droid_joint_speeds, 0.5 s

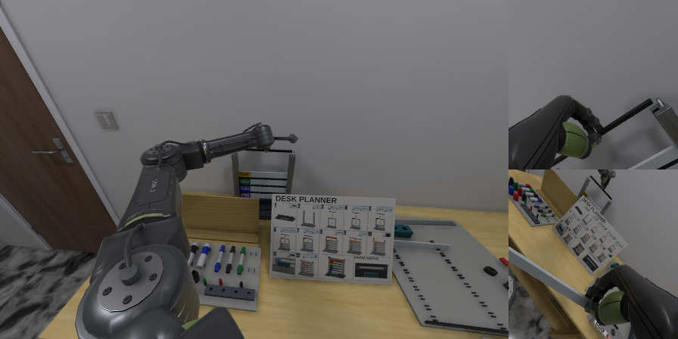R joints 77 63 -61 113 102 -73 -17, 430 -196 317, 0 0 -100, 42 91 0, 0, tips 15 41 124, 24 54 126, 6 54 125, -10 43 56, -22 42 51. L joints 91 75 -88 86 31 -64 72, 564 617 331, 30 34 -89, -59 -67 -45, 0, tips 15 -41 123, 24 -53 125, 6 -54 125, -10 -43 56, -22 -42 51. Torso joints 465. Base. Head 52 32. Camera 78 72 676, 52 67 -53, 79 -61 0

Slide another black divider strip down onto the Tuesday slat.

[0.00, 0.00, 0.00, 0.00, 0.00, 0.00, 0.00, 1.00, 0.000, 0.000, 0.000, 0.000, 0.000, 0.000, 0.000, 0.000, 0.000, 0.000, 0.000, 0.000, 0.000, 0.000, 0.000, -0.16, 0.06, -0.06, 0.20, -0.53, 0.00, 0.42, 1.00, 0.000, 0.000, 0.000, 0.000, 0.000, 0.000, 0.000, 0.000, 0.000, 0.000, 0.000, 0.000, 0.000, 0.000, 0.000, 0.000, 0.000, 0.000, 0.000, 0.00, 0.00]
